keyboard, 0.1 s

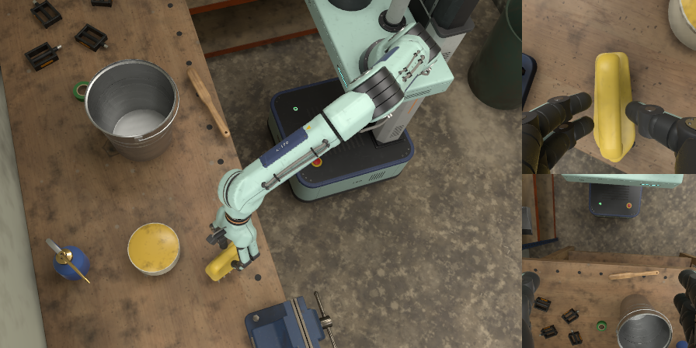R 34 899 1021, 0 100 0, 31 0 -95, 152, tips 0 -92 177, 15 90 178, -15 90 178. L -1 1360 361, -7 97 -23, -69 12 71, 37, tips 0 30 177, 15 -29 178, -15 -29 178. Camera 1443, 5 92 39, 100 -6 0

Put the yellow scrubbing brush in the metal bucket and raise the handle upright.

L> x8 thumb 0 -2 0
